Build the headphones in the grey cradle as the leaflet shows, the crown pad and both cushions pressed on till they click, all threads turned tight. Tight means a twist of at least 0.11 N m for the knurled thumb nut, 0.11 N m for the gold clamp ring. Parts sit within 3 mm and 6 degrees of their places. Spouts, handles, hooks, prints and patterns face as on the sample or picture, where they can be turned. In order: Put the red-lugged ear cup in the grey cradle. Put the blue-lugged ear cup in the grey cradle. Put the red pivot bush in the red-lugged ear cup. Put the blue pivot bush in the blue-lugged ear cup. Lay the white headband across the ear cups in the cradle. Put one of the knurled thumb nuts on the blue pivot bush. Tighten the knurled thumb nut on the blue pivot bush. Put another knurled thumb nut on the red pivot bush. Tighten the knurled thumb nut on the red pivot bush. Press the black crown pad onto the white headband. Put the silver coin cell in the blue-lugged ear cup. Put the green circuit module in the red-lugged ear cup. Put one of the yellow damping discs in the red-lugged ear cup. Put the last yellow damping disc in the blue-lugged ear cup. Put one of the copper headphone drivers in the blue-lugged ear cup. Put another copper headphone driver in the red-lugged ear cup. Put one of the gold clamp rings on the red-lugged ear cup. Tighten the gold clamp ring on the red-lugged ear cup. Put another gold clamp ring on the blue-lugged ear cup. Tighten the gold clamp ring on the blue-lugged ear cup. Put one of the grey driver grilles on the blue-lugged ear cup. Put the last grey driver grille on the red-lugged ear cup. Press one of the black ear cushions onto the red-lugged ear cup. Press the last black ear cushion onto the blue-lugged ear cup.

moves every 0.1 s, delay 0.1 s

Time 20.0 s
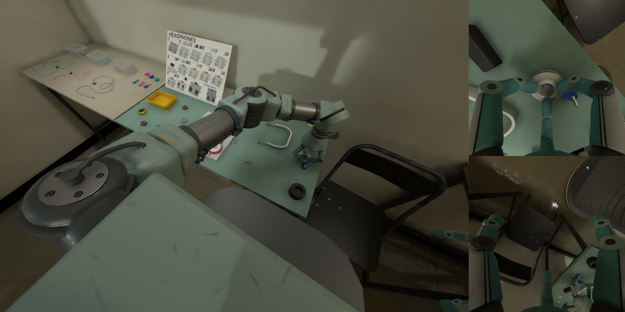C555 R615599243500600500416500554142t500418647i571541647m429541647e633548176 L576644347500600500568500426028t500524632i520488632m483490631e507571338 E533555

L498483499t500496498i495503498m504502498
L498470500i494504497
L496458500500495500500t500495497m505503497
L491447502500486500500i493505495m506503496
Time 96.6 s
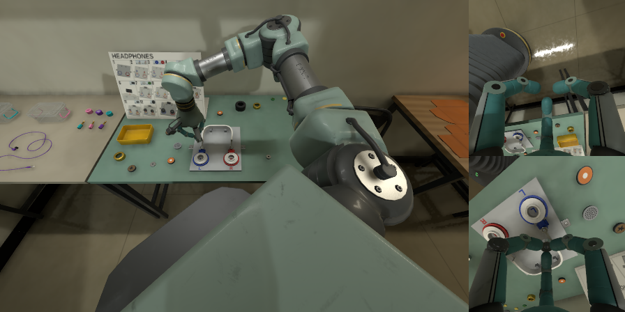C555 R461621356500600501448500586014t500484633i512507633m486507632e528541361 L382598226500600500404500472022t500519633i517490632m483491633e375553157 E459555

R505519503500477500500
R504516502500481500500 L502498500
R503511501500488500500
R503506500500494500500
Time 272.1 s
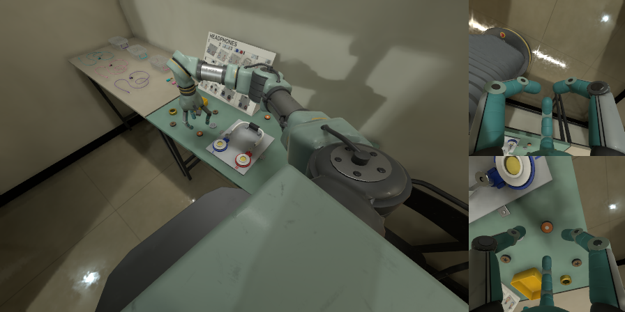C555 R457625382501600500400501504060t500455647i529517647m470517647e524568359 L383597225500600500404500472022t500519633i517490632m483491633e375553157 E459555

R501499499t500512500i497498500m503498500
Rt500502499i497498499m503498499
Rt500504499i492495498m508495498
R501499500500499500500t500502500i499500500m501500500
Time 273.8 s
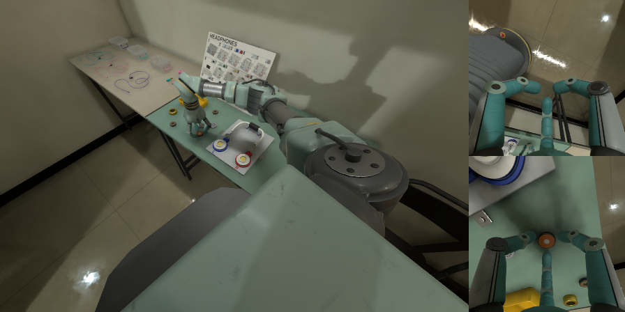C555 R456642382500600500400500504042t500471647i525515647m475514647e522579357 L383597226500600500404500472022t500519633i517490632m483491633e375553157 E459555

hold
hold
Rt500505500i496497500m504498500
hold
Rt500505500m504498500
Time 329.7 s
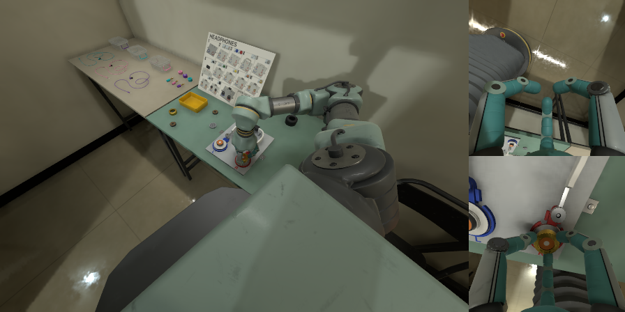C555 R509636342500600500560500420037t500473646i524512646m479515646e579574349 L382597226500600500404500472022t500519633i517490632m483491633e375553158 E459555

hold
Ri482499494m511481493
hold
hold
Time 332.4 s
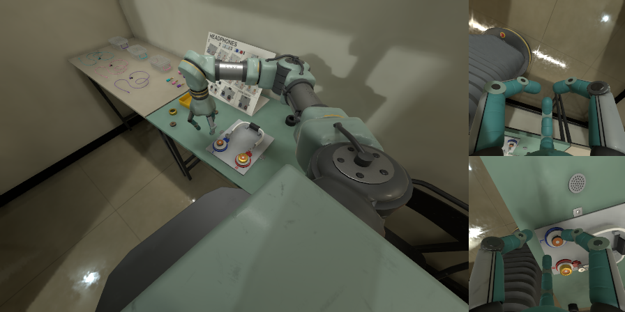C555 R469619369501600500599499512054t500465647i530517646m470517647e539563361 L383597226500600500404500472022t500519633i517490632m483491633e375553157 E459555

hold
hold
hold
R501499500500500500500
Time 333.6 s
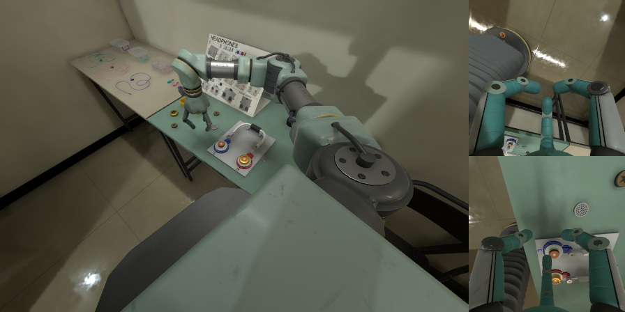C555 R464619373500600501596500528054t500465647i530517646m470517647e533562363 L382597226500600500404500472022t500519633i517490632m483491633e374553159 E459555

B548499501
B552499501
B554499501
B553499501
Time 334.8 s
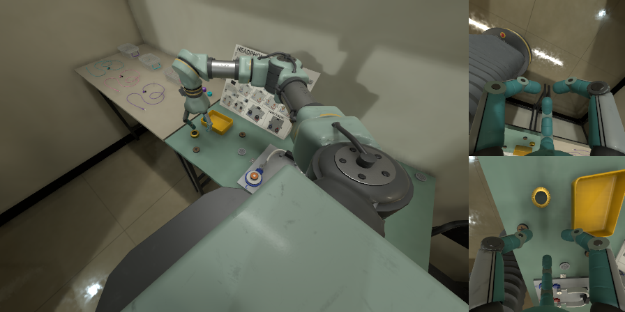C555 R465620371500600500596500528054t500465647i530517646m470517647e536561360 L383597225500600500404500472022t500519633i517490632m483491633e376553155 E459555

hold
hold
hold
R494501505500493500500
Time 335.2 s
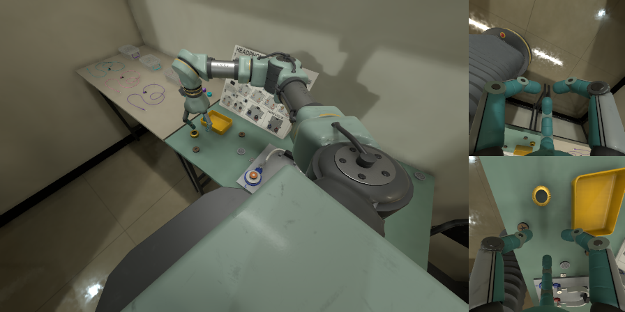C555 R465620372500600501596500528054t500465647i530517646m470517647e534562362 L382597226500600500404500472022t500519633i517490632m483491633e375553158 E459555

R488502508499486500500
R479504514499479500500 L502498498
R472506519500476500500
R471507520500475500500
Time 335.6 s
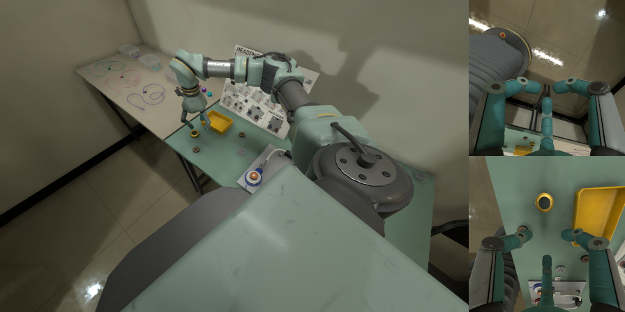C555 R461621375500600499592500540054t500465647i530517646m470517647e530561361 L383597226500600500404500472022t500519633i517490632m483491633e375553157 E459555

R475506517500476501500
R482504513500482501500
R489502508501488501500
R495501504501494500500
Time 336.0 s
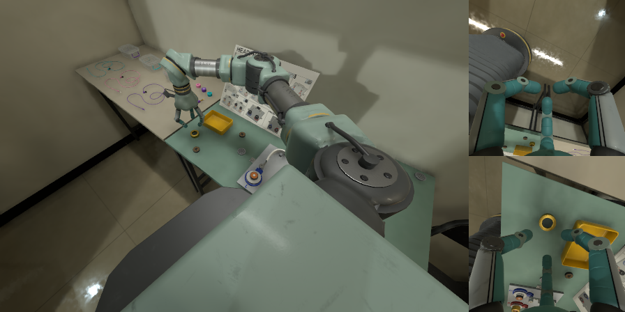C555 R452623381500600499577500564054t500465647i530517646m470517647e520560360 L383597225500600500404500472022t500519633i517490632m483491633e376553157 E459555

R499500501
hold
hold
hold
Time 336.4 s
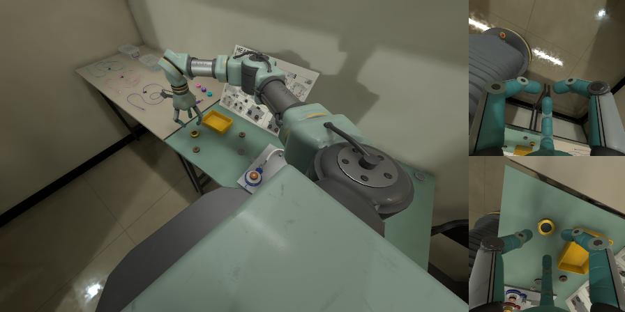C555 R450624382501600500574500568054t500465647i530517646m470517647e517560359 L383597225500600500404500472022t500519633i517490632m483491633e375553157 E459555

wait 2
R502506499500500501500
R502515499
R503527499
R503534499
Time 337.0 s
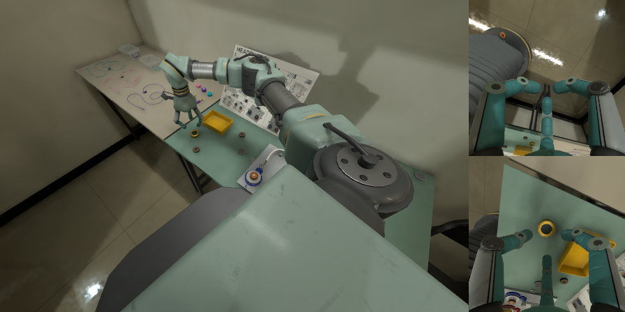C555 R450627382500600500574500568054t500465647i530517646m470517647e517561359 L383597225500600500404500472022t500519633i517490632m483491633e375553157 E459555

R503535498
R502532498
R502524499
R501518499
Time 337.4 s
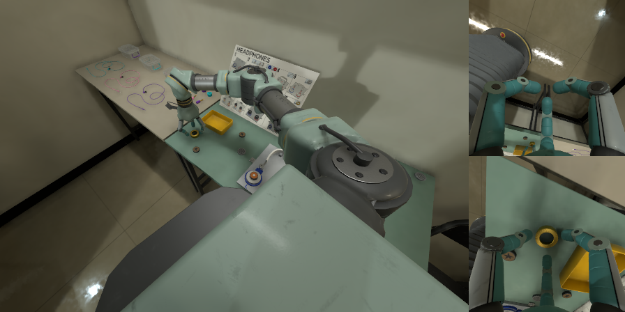C555 R451639381500600500574500568054t500465647i530517646m470517647e517568358 L383597225500600500404500472022t500519633i517490632m483491633e375553157 E459555

R501510499
hold
hold
hold
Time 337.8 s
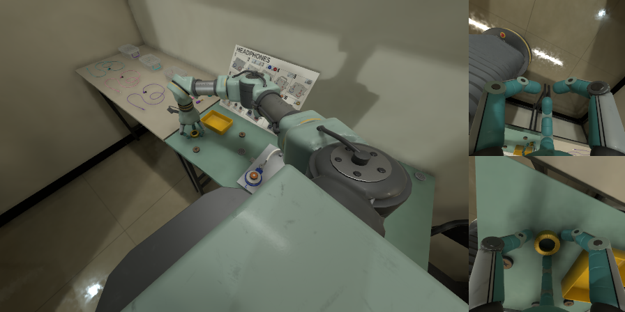C555 R451643381500600500574500568054t500465647i530517646m470517647e516571357 L383597225500600500404500472022t500519633i517490632m483491633e375553157 E459555

hold
hold
R502498500
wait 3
Rt500504500i497498500m504497499
Rt500505500i496498500m505497499
Rt500505500m505497500
Rt500505500i496498500m504498500
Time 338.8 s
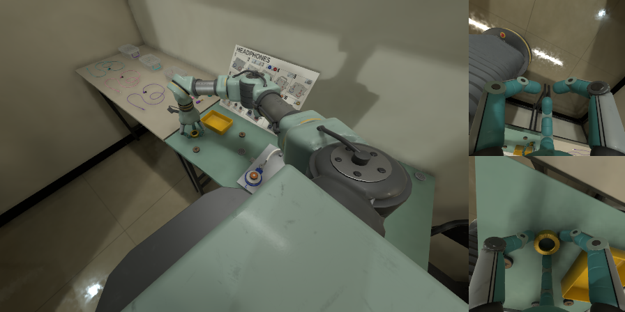C555 R451643381500600500574500568046t500469647i528516646m474515646e516571357 L383597225500600500404500472022t500519633i517490632m483491633e375553157 E459555

Rt500505500i496498500m504498500
Rt500505500i496498500m504497500
Rt500501500i500499500m501499500
Rt500505498i494496498m507496497
Rt500509496i488493495m512493494
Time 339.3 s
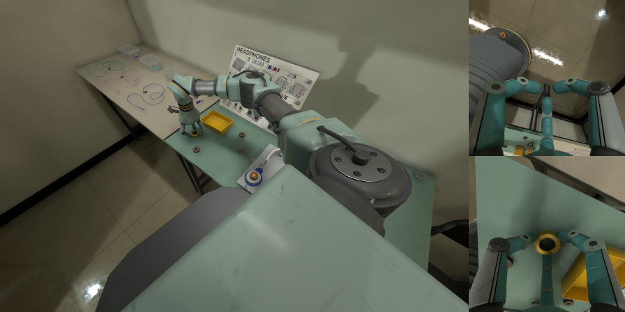C555 R451642381500600500574500568040t500473647i525515647m476514647e516571357 L383597225500600500404500472022t500519633i517490632m483491633e375553157 E459555

Rt500513495i484491493m515491493
hold
Rt500511496
Ri486492494
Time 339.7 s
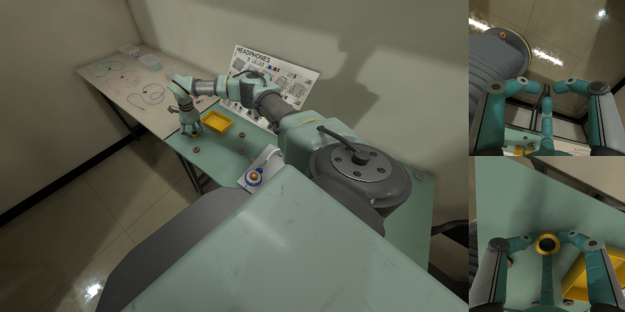C555 R451643381500600500574500568037t500474646i524514646m478513646e516571357 L383597225500600500404500472022t500519633i517490632m483491633e375553157 E459555

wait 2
R502494499
R502488499
R502477500
R502467500
R505454498500496501500e506478506
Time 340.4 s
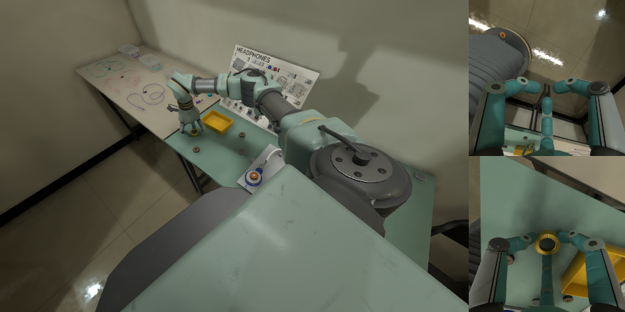C555 R451640381500600500574500568037t500474646i524514646m478513646e517569358 L383597225500600500404500472022t500519633i517490632m483491633e375553157 E459555

R511447494500491500500
R526451485500485500500
R540461477500482500500
R552479471499480500500
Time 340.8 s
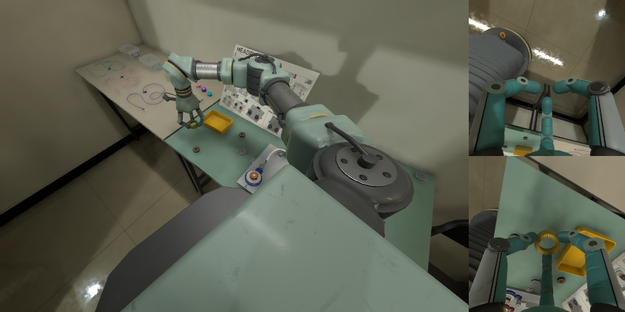C555 R454624380499600500568500574037t500474646i524514646m478513646e523560360 L383597225500600500404500472022t500519633i517490632m483491633e376553157 E459555

R554492470499479500500
R546501474499481500500
R534503480499483500500
R519502488
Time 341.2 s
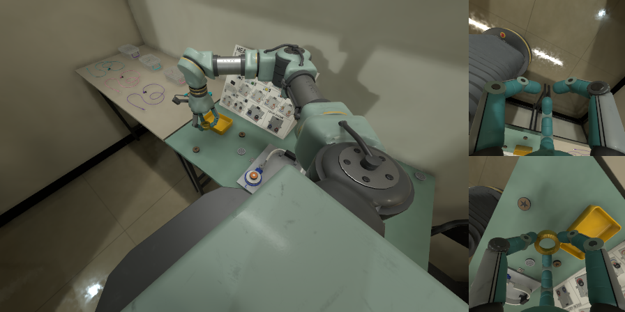C555 R470619370499600500548500588037t500474646i524514646m478513646e541557362 L382597225500600500404500472022t500519633i517490632m483491633e375553157 E459555

hold
R502499498500498500500
hold
R501499500500500500500
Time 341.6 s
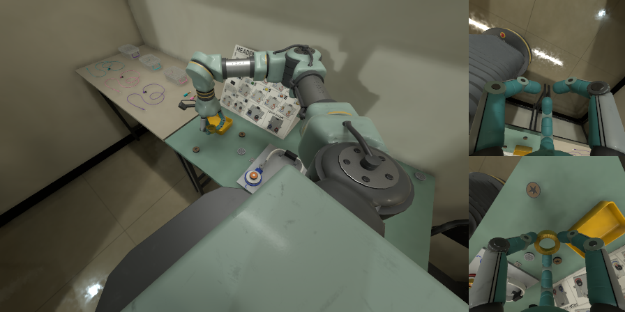C555 R475620367499600500540501592037t500474646i524514646m478513646e546557362 L382597226500600500404500472022t500519633i517490632m483491633e375553157 E459555

B499500500
B493500500
B480500500
B466501499
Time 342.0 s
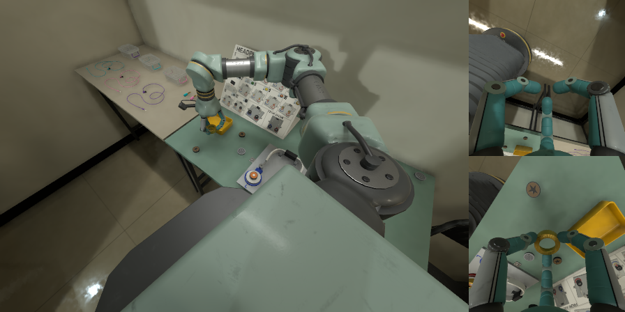C555 R475620367499600499540501592037t500474646i524514646m478513646e547556361 L383597225500600500404500472022t500519633i517490632m483491633e376553156 E459555

B453501499
B443501499
B437501499
B435502499
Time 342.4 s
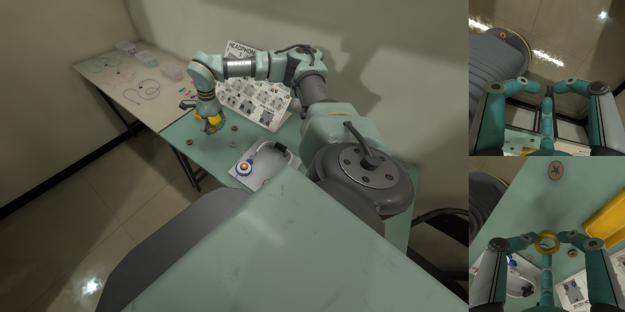C555 R476619367499600499540501592037t500474646i524514646m478513646e548556361 L383597224500600500404500472022t500519633i517490632m483491633e376553155 E459555

B437502499
B442501499
B450501499
B461500499
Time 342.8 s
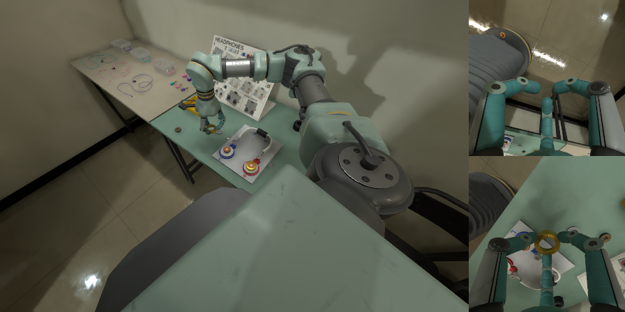C555 R475619368499600500540501592037t500474646i524514646m478513646e545557363 L382597226500600500404500472022t500519633i517490632m483491633e374553158 E459555

B474500500
hold
hold
hold
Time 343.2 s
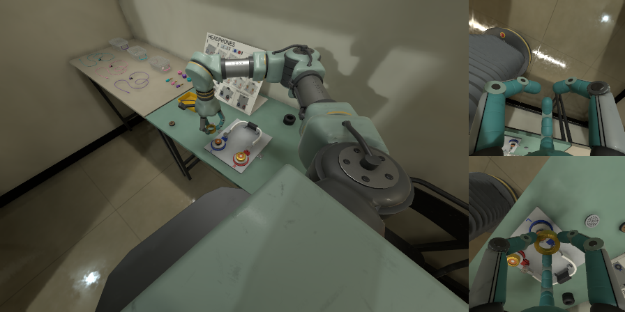C555 R474619369499600500540501592037t500474646i524514646m478513646e544557364 L382597226500600500404500472022t500519633i517490632m483491633e373553159 E459555

hold
hold
hold
hold
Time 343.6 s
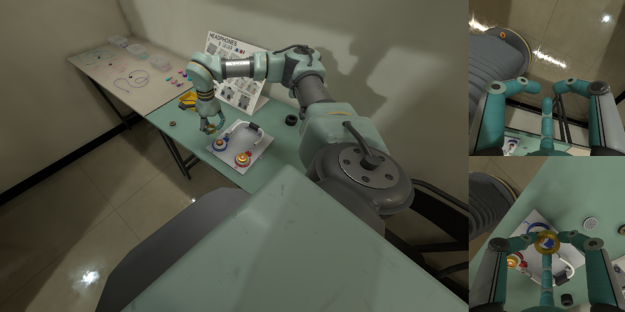C555 R475620367500600499540501592037t500474646i524514646m478513646e547557361 L383597225500600500404500472022t500519633i517490632m483491633e376553156 E459555

hold
hold
hold
hold
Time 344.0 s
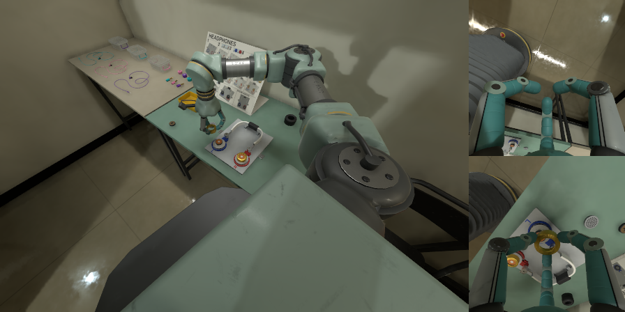C555 R475620368499600500540501592037t500474646i524514646m478513646e546557362 L382597226500600500404500472022t500519633i517490632m483491633e375553157 E459555

hold
hold
R506502496500496500500
R511506494501492499500
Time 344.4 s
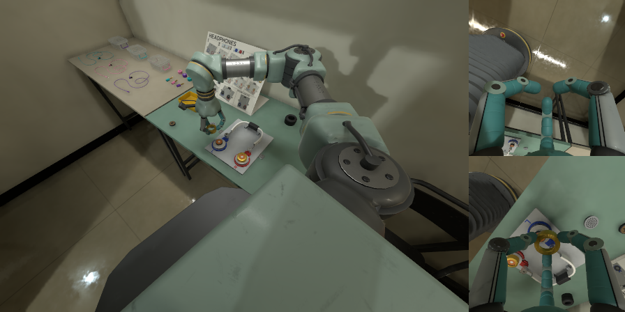C555 R475620368499600499540501592037t500474646i524514646m478513646e546557362 L383597225500600500404500472022t500519633i517490632m483491633e375553157 E459555

R517510491501488499500
R518510490500487500500
R516508490500489500500
R513506493500493500500
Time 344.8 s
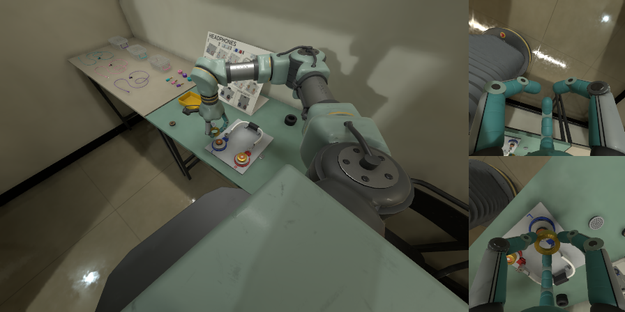C555 R479623365500600500529500596037t500474646i524514646m478513646e550557361 L382597225500600500404500472022t500519633i517490632m483491633e375553157 E459555

hold
R504501498
hold
hold
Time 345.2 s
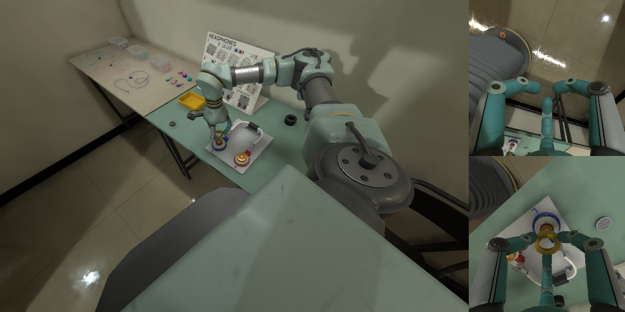C555 R482624364500600500523500597037t500474646i524514646m478513646e552558361 L382597226500600500404500472022t500519633i517490632m483491633e375553157 E459555

hold
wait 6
R500508499
R500516499499500501500
R500522499
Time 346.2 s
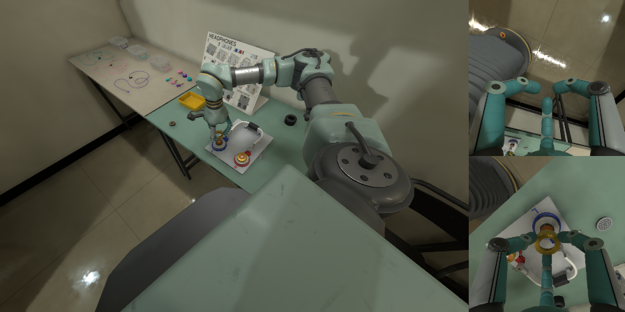C555 R482626363500600500523500597037t500474646i524514646m478513646e552558361 L382597226500600500404500472022t500519633i517490632m483491633e375553157 E459555

R500521500
R501515500
R501510500
R501506500
